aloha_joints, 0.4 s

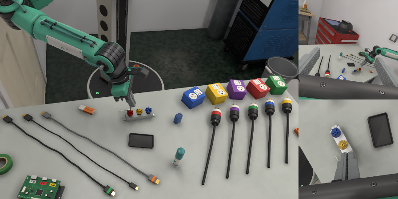R joints -18 69 10 109 77 -68 158, 479 -513 95, 31 21 -93, 56 -83 0, 2. L joints 52 38 -31 110 -75 48 -19, 603 70 464, 25 -97 -7, -95 -26 17, 110. Torso joints 686. Camera 823 -943 745, -36 56 -75, 76 64 11
[0.906, 0.658, -0.547, 1.916, -1.318, 0.846, -0.327, 1.00, -0.309, 1.211, 0.177, 1.900, 1.337, -1.186, 2.764, 0.02, 0.686]

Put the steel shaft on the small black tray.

[0.906, 0.658, -0.547, 1.916, -1.318, 0.846, -0.326, 1.00, -0.325, 1.227, 0.231, 1.922, 1.359, -1.220, 2.778, 0.00, 0.686]
